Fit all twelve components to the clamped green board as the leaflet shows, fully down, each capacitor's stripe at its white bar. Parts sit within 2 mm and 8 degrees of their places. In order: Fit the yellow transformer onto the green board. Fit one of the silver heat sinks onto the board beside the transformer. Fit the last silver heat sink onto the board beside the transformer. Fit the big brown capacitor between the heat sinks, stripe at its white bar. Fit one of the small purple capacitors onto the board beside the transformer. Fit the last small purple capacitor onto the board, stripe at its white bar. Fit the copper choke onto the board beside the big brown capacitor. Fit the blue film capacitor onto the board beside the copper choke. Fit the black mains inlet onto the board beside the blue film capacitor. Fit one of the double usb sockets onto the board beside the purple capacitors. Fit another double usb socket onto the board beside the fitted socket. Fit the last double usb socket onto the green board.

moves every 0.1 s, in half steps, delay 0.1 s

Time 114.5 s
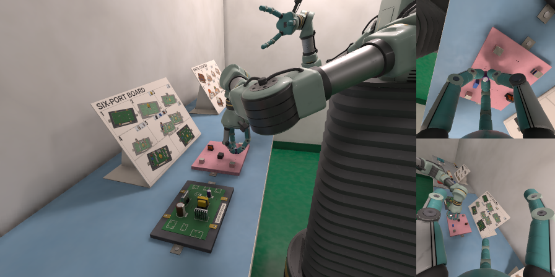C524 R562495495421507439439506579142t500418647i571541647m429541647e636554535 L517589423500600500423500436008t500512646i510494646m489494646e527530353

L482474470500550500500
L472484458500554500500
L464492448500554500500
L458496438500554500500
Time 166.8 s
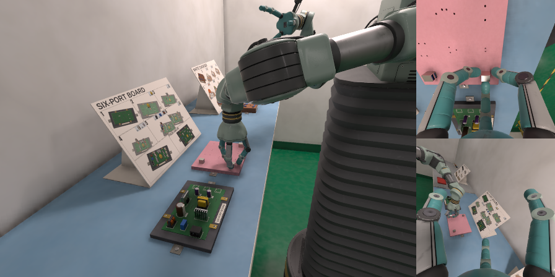C524 R562495495421507439439506579142t500418647i571541647m429541647e636555536 L514597412500600500598500518021t500520646i515492645m484491646e524515346

Lt500500501i503498502m498499501
Lt500500499i499500499m502501499
Lt500497498i495503497m505503497
Lt500494498i492505497m507505497
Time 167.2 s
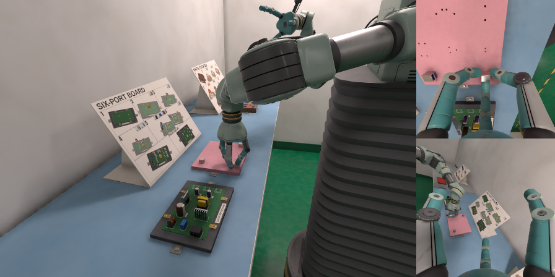C524 R562495495421507439439506579142t500418647i571541647m429541647e636555536 L514597412500600500598500518018t500518646i514492646m486491646e524515346

Lt500495499
Li494503498
hold
Lm506503497
hold
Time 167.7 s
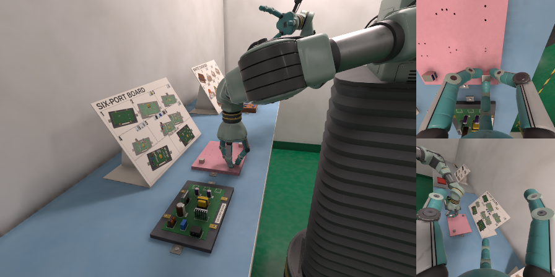C524 R562495495421507439439506579142t500418647i571541647m429541647e636555536 L514597412500600500598500518016t500517646i513493646m486492646e524515346

L502496498
L502488498
L502476498
L502456500
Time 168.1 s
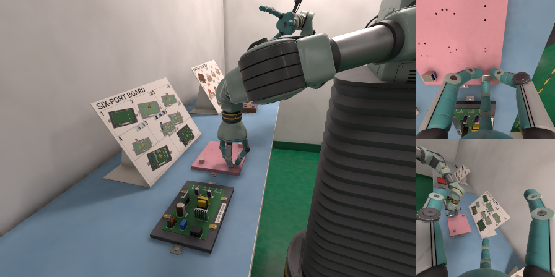C524 R562495495421507439439506579142t500418647i571541647m429541647e636555536 L514597412500600500598500518016t500517646i513493646m487492646e524515346

L500440500500496500500
L498440498500484500500
L495450495500468500500
L490464490500456500500
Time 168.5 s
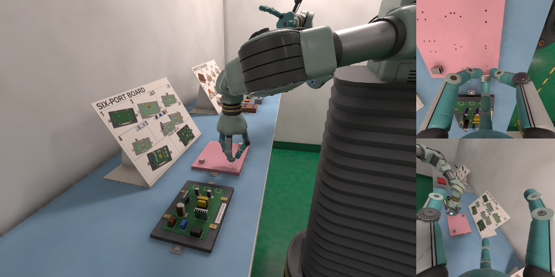C524 R562495495421507439439506579142t500418647i571541647m429541647e636555536 L513590412500600500598500520016t500517646i513493646m487492646e524511345

L483474484500450500500
L474484476500448500500
L468490469500446500500
L463496464500446500500
